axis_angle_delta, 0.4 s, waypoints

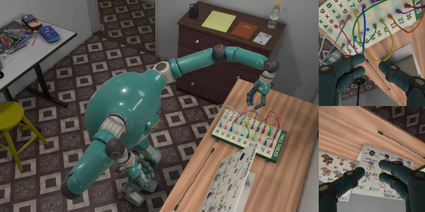R 367 -398 1079, 46 21 -86, -49 87 -4, 22, tips 0 -20 145, 12 19 146, -12 19 146. L 601 274 1021, -8 -28 -96, 83 -56 9, 21, tips 0 20 145, 12 -19 147, -12 -19 147. Base. Camera 718 -961 2193, -33 61 -72, 88 48 0

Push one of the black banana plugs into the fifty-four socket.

right position: 0.0 0.1 0.0; gripper: 2.3; thumb: 0.0 0.0 0.0; index: 0.0 0.0 0.0; middle: 0.0 -0.1 -0.1
left position: 0.0 0.1 0.0; rotation: -0.81 -0.55 0.18 0.1; gripper: 2.2; thumb: 0.0 0.0 0.0; index: 0.0 0.0 0.0; middle: 0.0 0.0 0.0
base: 1.0 -2.5 -0.1
